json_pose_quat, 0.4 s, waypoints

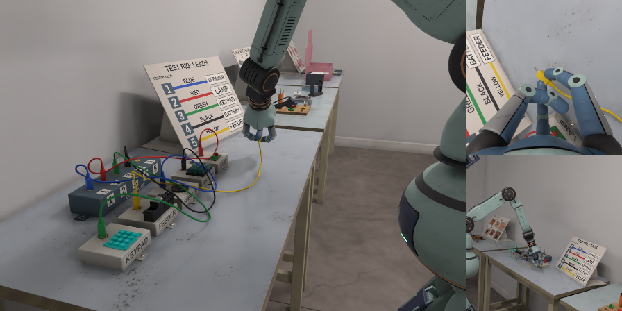R 441 -314 65, 12 -59 -80, -7 80 -60, 18, tips 0 28 101, 13 1 146, -10 0 145. Base. Camera 191 722 378, 29 -90 -33, -95 -31 0
{"arm": {"position": [0.441, -0.314, 0.065], "rotation": [0.046, -0.052, 0.948, -0.312], "gripper": 0.018, "thumb": [0.000, 0.028, 0.101], "index": [0.013, 0.001, 0.146], "middle": [-0.010, 0.000, 0.145]}, "base": [0.000, 0.000, 0.000]}

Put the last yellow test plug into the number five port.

{"arm": {"position": [0.465, -0.211, 0.128], "rotation": [0.076, 0.053, 0.989, -0.113], "gripper": 0.003, "index": [-0.004, -0.001, 0.137], "middle": [0.008, -0.001, 0.136]}}
